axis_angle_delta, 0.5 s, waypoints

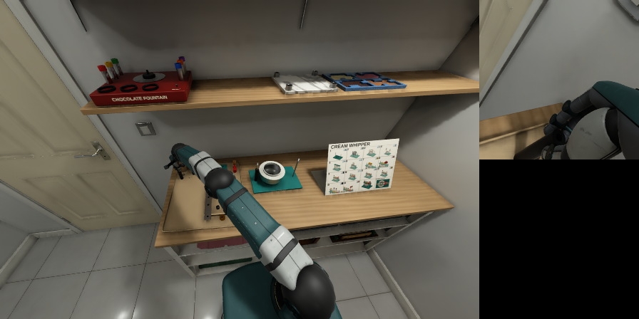R 720 444 96, 0 0 -100, 84 54 0, 9, tips 14 34 124, 25 58 126, 5 58 124. Base. Head -7 44. Camera 22 163 800, 72 -9 -69, -13 -99 0

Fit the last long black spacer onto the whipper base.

position: -0.2 -1.5 7.3; rotation: 0.01 0.07 -1.00 0.9; gripper: 0.0; thumb: 0.3 1.8 -0.6; index: -0.3 -1.2 -0.5; middle: 0.0 -0.7 -0.3
base: 0.0 0.0 0.0
